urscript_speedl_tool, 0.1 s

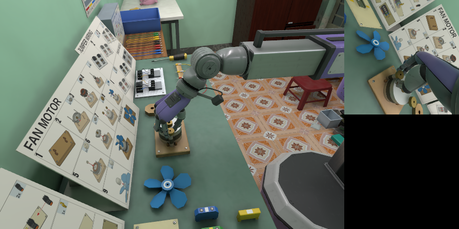R -36 452 452, -8 99 15, -87 1 -49, 17, tips 14 32 121, 25 65 123, 7 63 122, -9 31 77, -18 32 68. Base. Camera 538, -4 65 76, 100 7 0

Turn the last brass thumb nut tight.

speedl(in_tool([0.003, 0.002, 0.002, 0.37, -0.01, 1.98]), a=5)
rq_move(251)
set_thumb([0.000, 0.000, 0.000])
set_index([0.000, 0.000, 0.000])
set_middle([0.000, 0.000, 0.000])
set_ring([0.001, -0.004, -0.015])
set_little([0.008, 0.001, -0.018])
set_base([0.000, 0.000, 0.00])
